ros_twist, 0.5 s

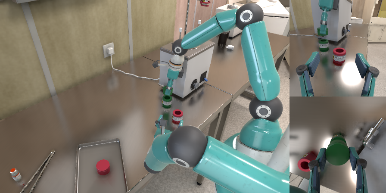R 425 -431 98, 16 -1 -99, -7 -100 0, 48. L 402 -221 81, -22 -98 0, -98 22 0, 78. Camera 420 463 710, 11 -80 -60, -99 -14 0

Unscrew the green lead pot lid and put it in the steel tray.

right_twist: {linear: {x: 0.061, y: 0.096, z: 0.000}, angular: {x: 0.00, y: 0.01, z: -0.12}}
right_gripper: {position: 0.039}
left_twist: {linear: {x: 0.014, y: 0.070, z: 0.001}, angular: {x: 0.00, y: 0.00, z: 0.00}}
left_gripper: {position: 0.078}
